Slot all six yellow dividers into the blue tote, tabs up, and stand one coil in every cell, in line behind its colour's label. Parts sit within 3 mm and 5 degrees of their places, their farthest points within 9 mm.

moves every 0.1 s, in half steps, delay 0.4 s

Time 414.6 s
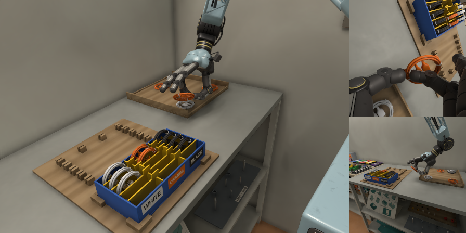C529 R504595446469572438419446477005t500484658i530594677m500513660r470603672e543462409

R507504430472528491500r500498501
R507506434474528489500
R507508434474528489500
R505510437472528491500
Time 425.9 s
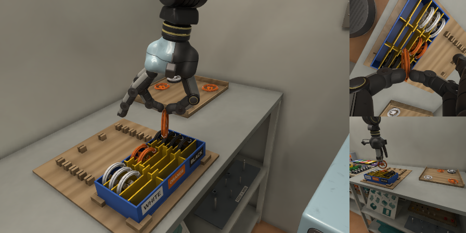C529 R483572379480598504403480515004t500485658i530595676m500512660r470595676e557417329

R489520480501540503500e470508469
R492526487499532502500e467512477
R496532492499524502500e464514485
R498530496e469512496
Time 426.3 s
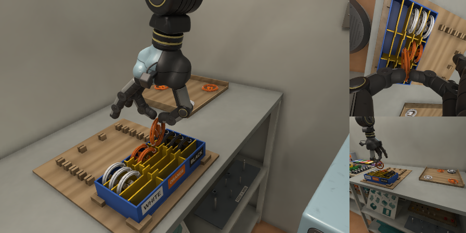C529 R479574374481598510412478542004t500485658i530595676m500512660r470595676e553418323

R500524500500504500500e476508503
R502514501e487504505
Re496502502
hold
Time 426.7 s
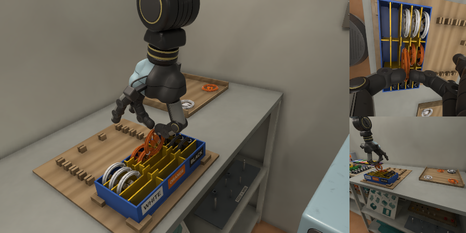C529 R478580372482598513421478558004t500485658i530595676m500512660r470595676e546420320

hold
R494504505498500499500
R489510509498500496500
R490518510
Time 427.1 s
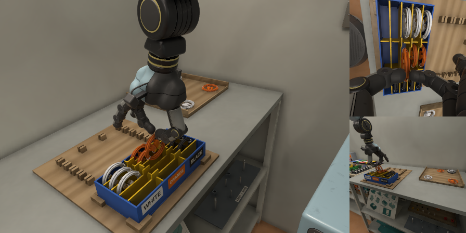C529 R479582372482598513421478558004t500485658i530595676m500512660r470595676e544421321

R497526505
R499534502
R499542502
R500546500
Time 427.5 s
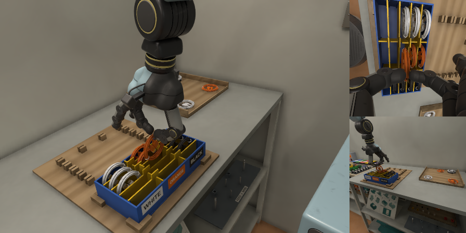C529 R477584373484598512421480558004t500485658i530595676m500512660r470595676e541422321

R503544499
R501538498
R500530500
R500520500
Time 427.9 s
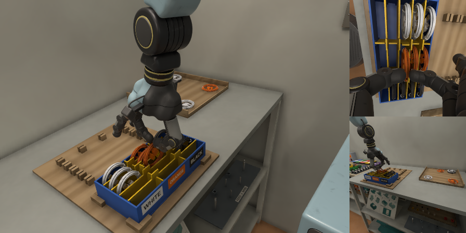C529 R477592374484598512421480558004t500485658i530595676m500512660r470595676e534426325

R502512501
hold
R500502500
hold
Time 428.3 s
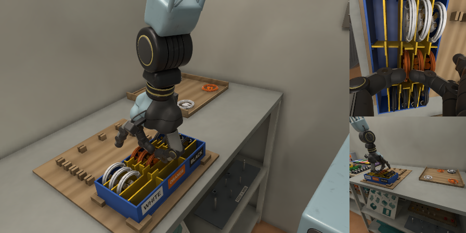C529 R477599374484598512421480558004t500485658i530595676m500512660r470595676e529428330

hold
Rt500504498m500494497
Rt500500499m500499500
Rt500499500m500501500
hold
Rt500498500m500502500
Ri500502499r500502499
R500498500m500502500
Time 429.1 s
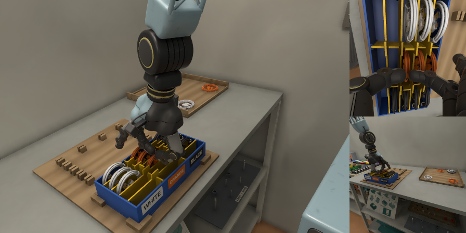C529 R477599374484598512421480558004t500484658i530595676m500512660r470595676e529429330

R500492500500502500500m500501500
R502480501500500500500i500514492r500513493
R504468505503496499500t500501500i500517490r500516491
R508464520506488499500t500498500i500519488m500502500r500521487
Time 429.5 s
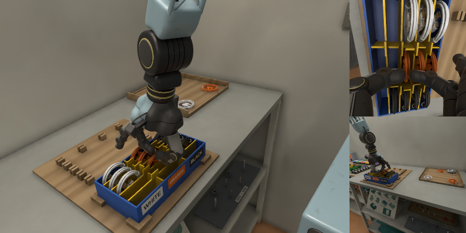C529 R477599374484598512421480558008t500483658i530596676m500514660r470596675e529429330

R511470540511476498500i500515489r500516489
R515480562513470495500i500512491r500512491
R522488581516468494500r500507495
R525494590515472496500i500504496r500504497
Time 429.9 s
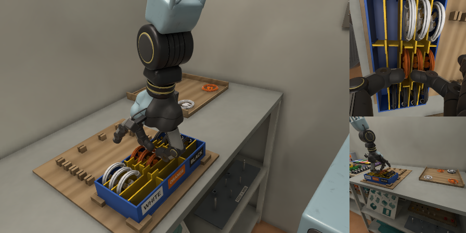C529 R477595374484598512420479556009t500483658i530609668m500515660r470608669e533426327

R525500593512474496500e505504552
R525504590509478497500i500501499e504506557
R524506588509480497500i500505496e505506559
R526506586508484498500i500505496e506508558
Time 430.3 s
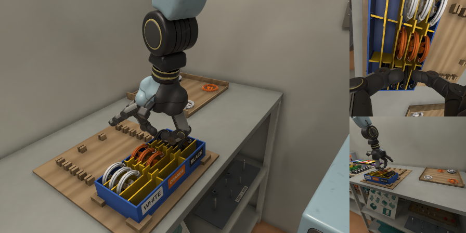C529 R481591387483597518410478537012t500481658i530624658m500517660r470624658e536425333

R526508589508484498500e503510558
R525510598511482498500e504514564
R527510601511480498500e506516568
R528512597508482498500e509518567
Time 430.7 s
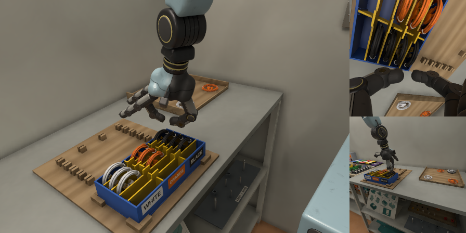C529 R486592406482596522405478520012t500481658i530624658m500517660r470624657e537427345

R526512589508482498500
R524512585508484498500
R526512586508484498500
R523512589508484498500
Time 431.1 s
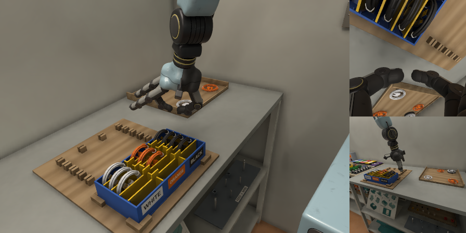C529 R491594425480595525403478507012t500481658i530624658m500517660r470624657e538430359

R525516590509482497500
R525518593509480497500
R528520597511478498500
R530522601511478498500
